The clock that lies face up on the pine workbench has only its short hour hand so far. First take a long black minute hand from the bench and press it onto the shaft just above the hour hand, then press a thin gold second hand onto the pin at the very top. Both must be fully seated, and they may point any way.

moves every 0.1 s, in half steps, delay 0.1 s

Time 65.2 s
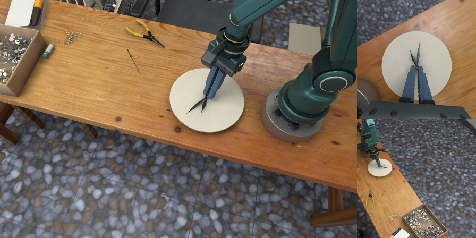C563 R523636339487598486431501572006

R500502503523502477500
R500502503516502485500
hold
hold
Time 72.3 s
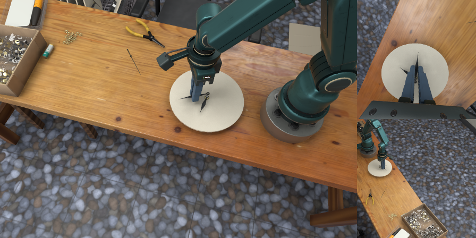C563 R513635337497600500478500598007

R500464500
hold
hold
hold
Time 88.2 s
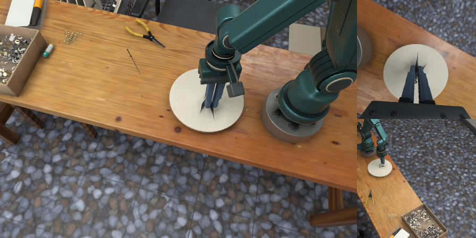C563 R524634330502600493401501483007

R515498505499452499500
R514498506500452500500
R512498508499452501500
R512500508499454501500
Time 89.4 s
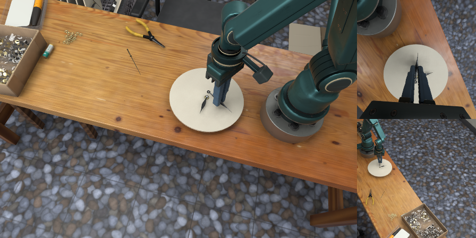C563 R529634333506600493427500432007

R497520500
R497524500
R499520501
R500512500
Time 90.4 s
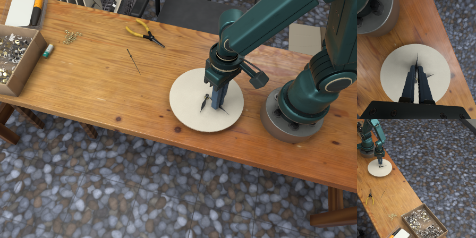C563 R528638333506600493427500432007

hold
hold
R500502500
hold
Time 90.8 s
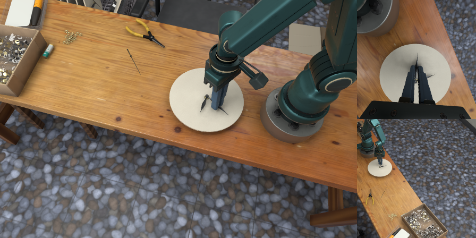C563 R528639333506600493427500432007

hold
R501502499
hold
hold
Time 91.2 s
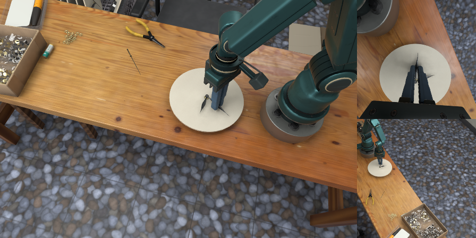C563 R528639333506600493427500432007

hold
R501500499500500500505
hold
hold
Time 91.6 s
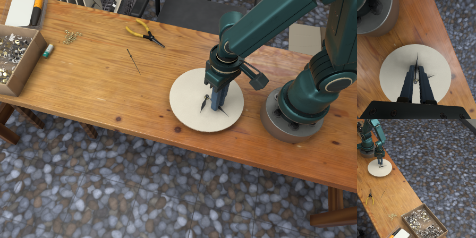C563 R529639333506600494427500432012

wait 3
R497490503
R493482507501500501500
R482484519504500504500
R471490531509500508500
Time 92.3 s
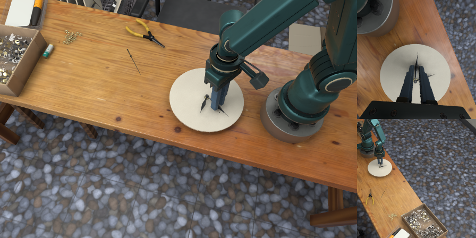C563 R528638333506600494427500432012

R465498536511500509500
R467500535511500509500
R479502524
R488500513
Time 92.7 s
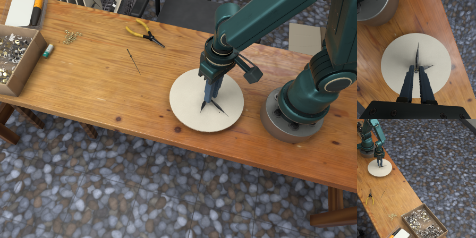C563 R523637338502600499427500432012

hold
hold
hold
R500500500500500500496
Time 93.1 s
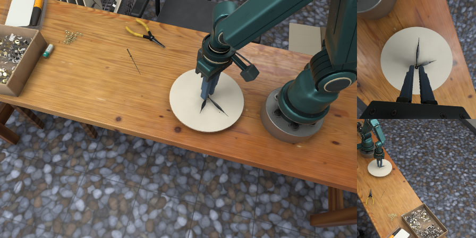C563 R522637340500600500427500432012

hold
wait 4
R501504499
R501510499
R501512499
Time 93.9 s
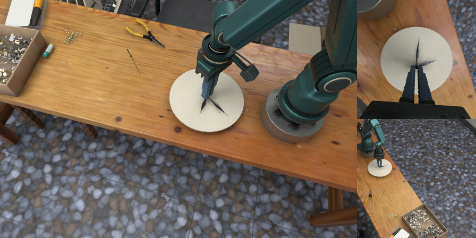C563 R522637340500600500427500432006

R500514500
R500514500
R500518500
R500522500
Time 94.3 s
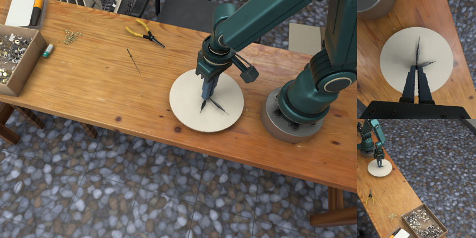C563 R522638340500600500427500432006

R500524500
R500526500
R500500500
hold
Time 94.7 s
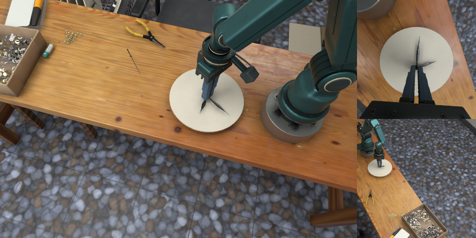C563 R522638340500600500427500432006

hold
hold
hold
R500502500
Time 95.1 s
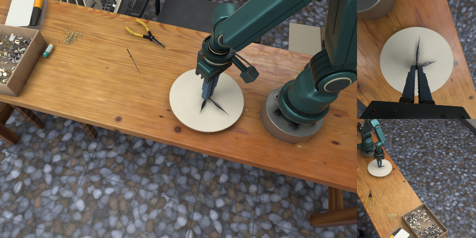C563 R522638340500600500427500432006

R500506500
R500512500
R500516500
R500520500
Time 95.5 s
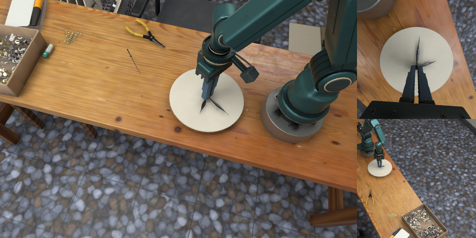C563 R522638340500600500427500432006

R500522500
R500524500
hold
hold
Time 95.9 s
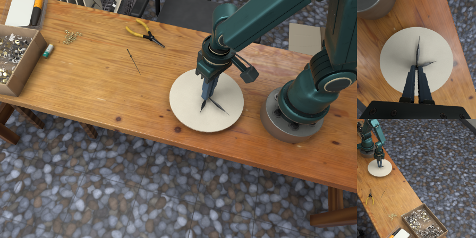C563 R522638340500600500427500432006

R500500500
hold
hold
hold
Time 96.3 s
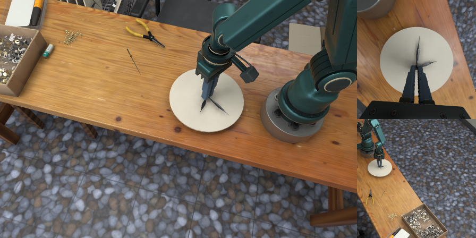C563 R522638340500600500427500432006

hold
R500492500
R500484500
R500484500
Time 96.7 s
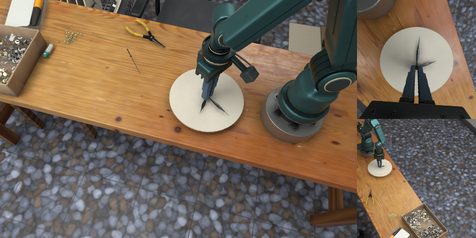C563 R522637340501600500427500432006

hold
R500496500
hold
hold
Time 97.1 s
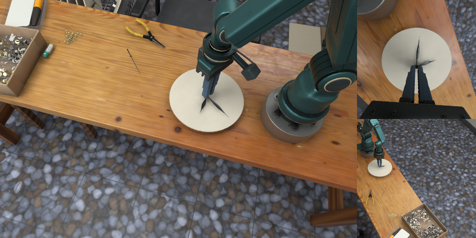C563 R522635340500600500427500432006

hold
R500534500
R500562500
R501562501
R497502500
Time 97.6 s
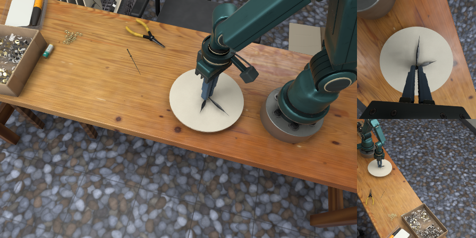C563 R522637340501600500427501432006

hold
hold
hold
hold
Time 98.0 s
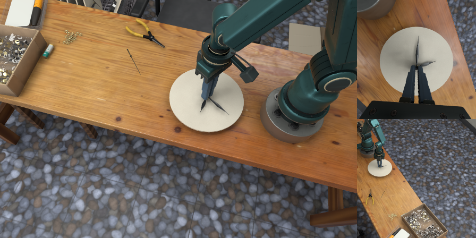C563 R522637340500600500427500432006

R499518501
R499532501
R499534501
hold
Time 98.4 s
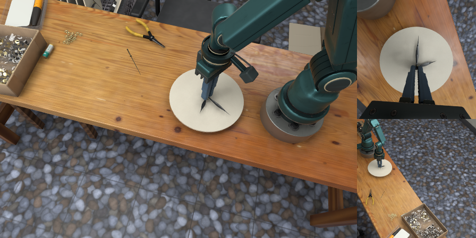C563 R522638339501600500427500432006

R500500500500500500500
hold
hold
hold
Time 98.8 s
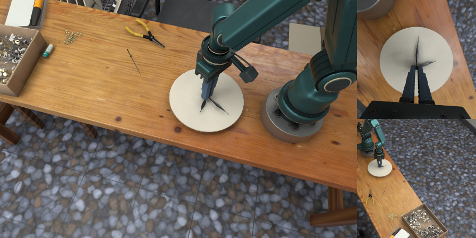C563 R522638339501600500427500432006

hold
R500504500
R501508501501500501500
R501512501
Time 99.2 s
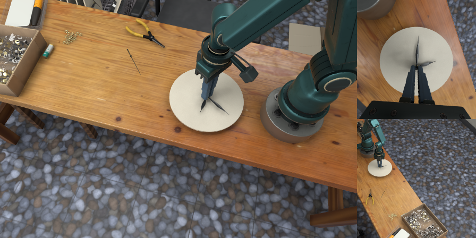C563 R522638339501600500427500432006

R501516501
R501520501
R501522501
hold
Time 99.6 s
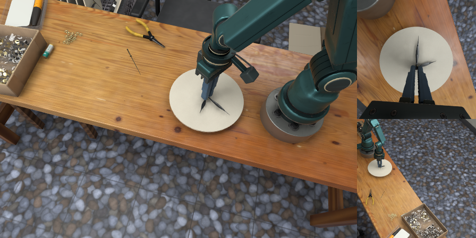C563 R522638339500600500427500432006

R501522499
hold
R504522499
hold
R506522500
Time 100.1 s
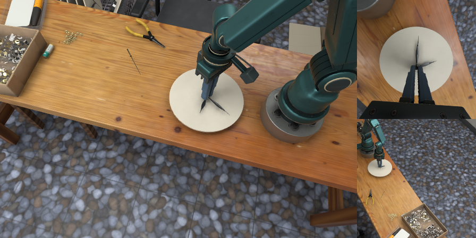C563 R522638339500600501427500432006

R504522502
R504522504499500499500
hold
R501522504
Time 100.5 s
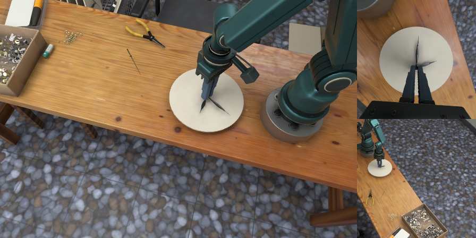C563 R522638339499600500427500432006

hold
R498522504
R497522503
R499522501
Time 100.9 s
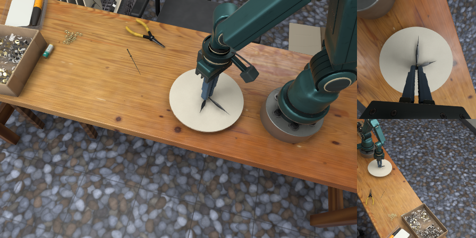C563 R522638340500600499427499432006

R497522500
R499522499
R500522497
hold
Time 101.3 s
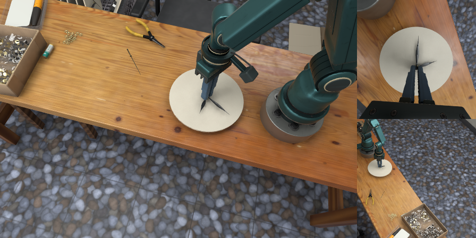C563 R522638340500600500427500432006

R503522497
hold
R504522499
hold
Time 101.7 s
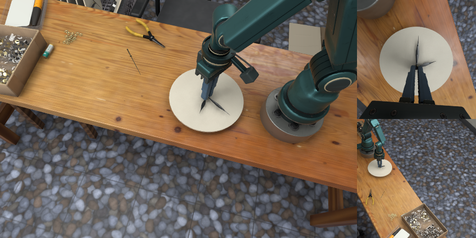C563 R522638340500600501427500432006

hold
R503516500
R503510500
R501504499
R501498499
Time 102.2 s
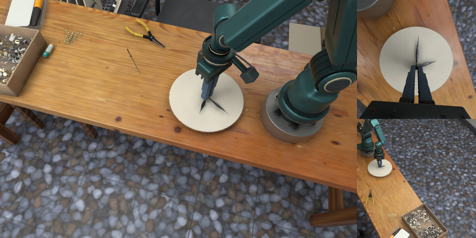C563 R522638340499600500427500432006

R501492499
R503490497
R513490488500498500500
R524494476500496500500
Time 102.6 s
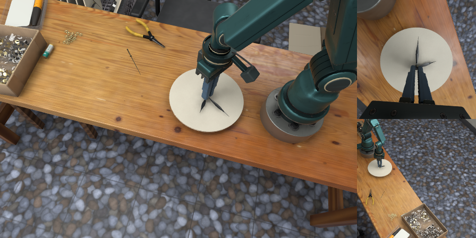C563 R522637339500600500427500432006

R534498467500494500500
R534500467500494500500
R527500476
hold
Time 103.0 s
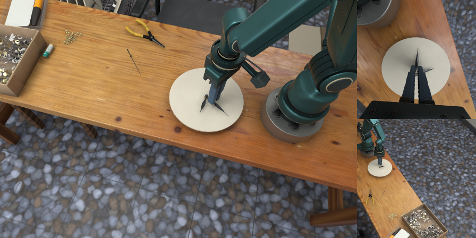C563 R527636335500600500429500430006

hold
hold
hold
hold
R500504497500500500507
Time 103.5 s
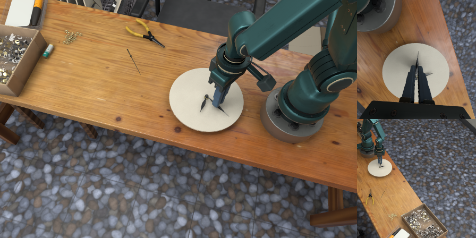C563 R528636333500600500429500429006

R500510497
R500512497
R500512500
R500512500
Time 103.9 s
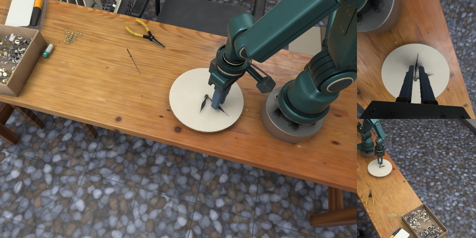C563 R528637333500600500429500429013

R500512500
hold
hold
hold
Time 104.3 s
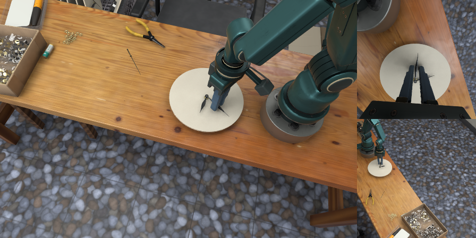C563 R528639333500600500429500429013

hold
R500500500500500500494
hold
hold
hold
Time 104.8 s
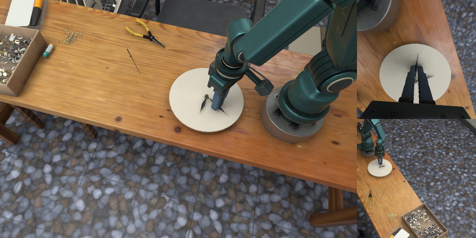C563 R528639333500600500429500429007

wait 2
R500494500
R500484500
R500466500499498499500
R500448500497498497500
R500428500493500495500
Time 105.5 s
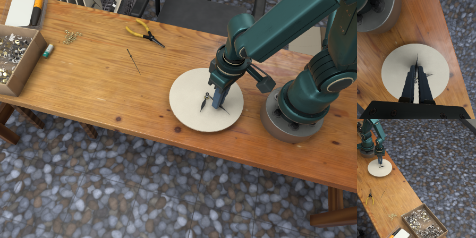C563 R528636333500600500430500429007

R501414499493500493500
R501406499493500493500
R501404499493500493500
R500416500495500494500
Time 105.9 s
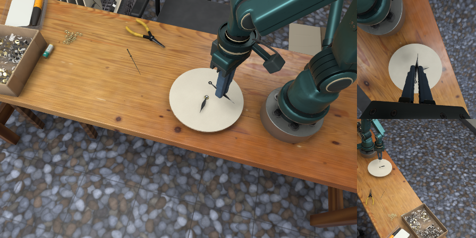C563 R528622333504600496430500429007

R500432500495500494500
R500456500
hold
hold
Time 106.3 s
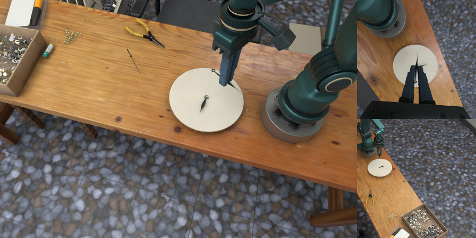C563 R528611333506600494430500429007

hold
hold
R500522500
R500544500
R501570499
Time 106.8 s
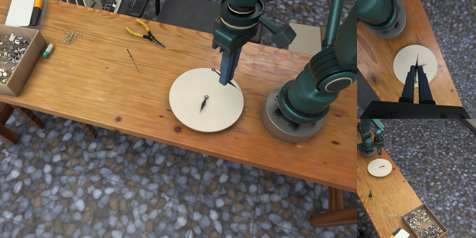C563 R528611333507600494430500429007

R501586499
R501594501
R501592501
R501576501
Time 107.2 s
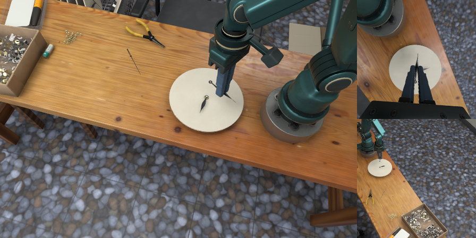C563 R528624333507600494430500429007

R501556499
R500538500
R500526500
hold
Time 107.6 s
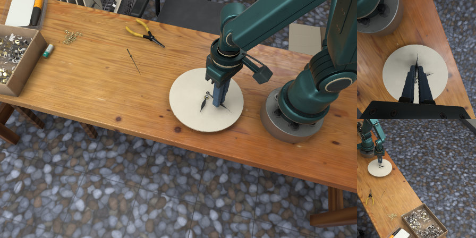C563 R529635333507600494430500429007

hold
R500502500
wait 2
R500504500
R500508500
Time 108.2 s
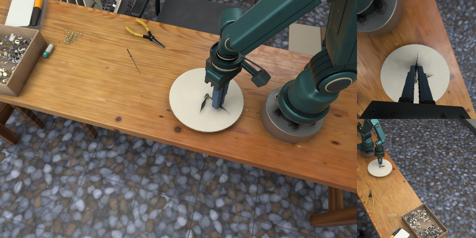C563 R529637333507600494430500429007

R500508500
R500506500
R500504500
hold
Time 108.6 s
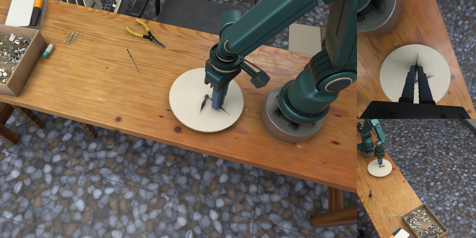C563 R529638333507600494430500429007

hold
hold
R500500500500500500505
hold
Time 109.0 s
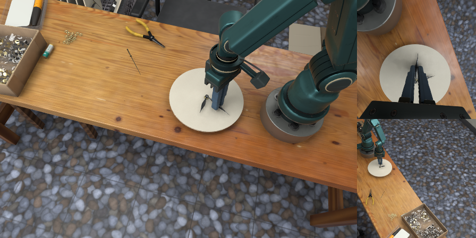C563 R529639333507600494430500429007

hold
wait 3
R499492501
R494484505501500501500
R483484517504500504500
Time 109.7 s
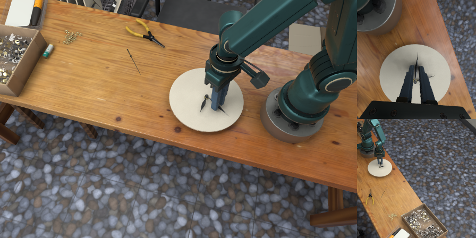C563 R529638333507600494430500429012

R473490527508500509500
R467496535509500510500
R466498533511500509500
R474500525
